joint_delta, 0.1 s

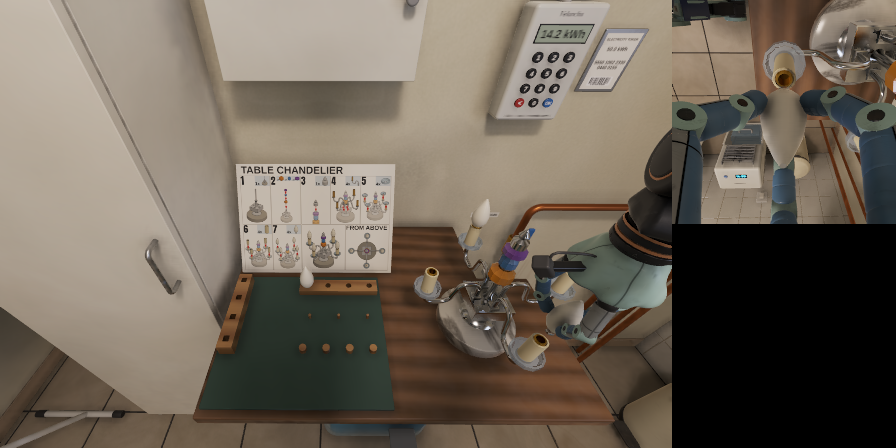R joints 25 -16 116 5 69 3, 279 -120 266, 2 0 -100, 87 -50 2, 29, tips 0 -22 146, 19 11 146, -19 11 146. Torso joints 220. Base. Head 0 41. Camera 60 210 636, 75 0 -66, 0 -100 0

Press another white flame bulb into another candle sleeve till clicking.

R499500501499499501486t500517492i480486488m520488489 B500500500
